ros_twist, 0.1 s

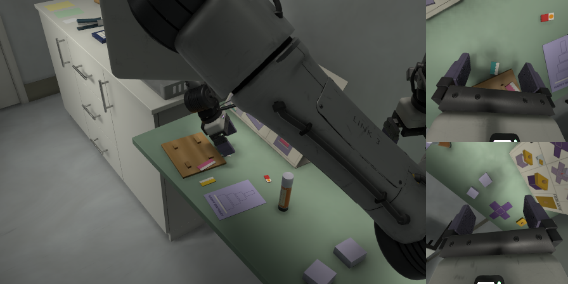R 445 -11 342, 3 15 -99, 99 16 5, 94. L 86 343 59, 51 -3 -86, -5 -100 0, 94. Base. Camera 82 -643 825, -4 79 -62, 100 5 0

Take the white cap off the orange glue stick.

right_twist: {linear: {x: 0.000, y: 0.000, z: 0.000}, angular: {x: 0.00, y: 0.00, z: 0.00}}
right_gripper: {position: 0.094}
left_twist: {linear: {x: 0.000, y: -0.003, z: -0.027}, angular: {x: 0.00, y: 0.00, z: 0.00}}
left_gripper: {position: 0.054}
cmd_vel: {linear: {x: 0.000, y: 0.000}, angular: {z: 0.00}}
